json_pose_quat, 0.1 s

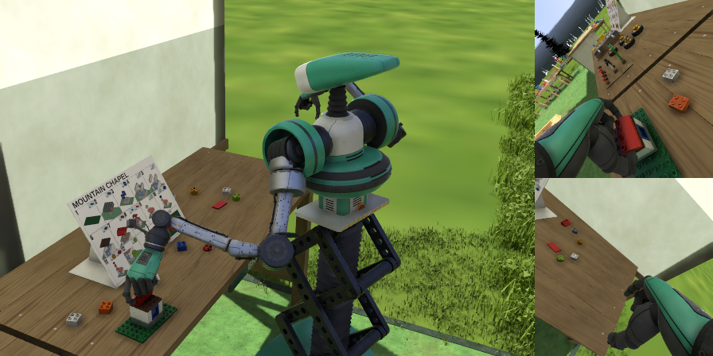R 440 -349 1093, 0 0 -100, 92 39 0, 49, tips 15 3 124, 15 91 125, 7 44 74, -10 40 66, -22 39 59. L 151 677 864, -6 0 -100, 31 -95 -2, 41, tips 15 -8 117, 15 -84 117, 6 -45 63, -10 -43 56, -22 -42 51. Base. Camera -903 1283 1798, 62 -65 -43, -71 -70 3
{"right": {"position": [0.440, -0.349, 1.093], "rotation": [0.000, 0.551, 0.834, 0.002], "gripper": 0.049, "thumb": [0.015, 0.003, 0.124], "index": [0.015, 0.091, 0.125], "middle": [0.007, 0.044, 0.074], "ring": [-0.010, 0.040, 0.066], "little": [-0.022, 0.039, 0.059]}, "left": {"position": [0.151, 0.677, 0.864], "rotation": [0.006, -0.987, -0.156, 0.029], "gripper": 0.041, "thumb": [0.015, -0.008, 0.117], "index": [0.015, -0.084, 0.117], "middle": [0.006, -0.045, 0.063], "ring": [-0.010, -0.043, 0.056], "little": [-0.022, -0.042, 0.051]}, "base": [0.000, 0.000, 0.000]}

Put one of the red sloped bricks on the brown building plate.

{"right": {"thumb": [0.015, 0.004, 0.125], "little": [-0.021, 0.038, 0.059]}, "left": {"position": [0.151, 0.677, 0.865], "rotation": [0.006, -0.987, -0.157, 0.029], "gripper": 0.042, "thumb": [0.015, -0.007, 0.121], "index": [0.016, -0.086, 0.122], "ring": [-0.011, -0.044, 0.055]}}
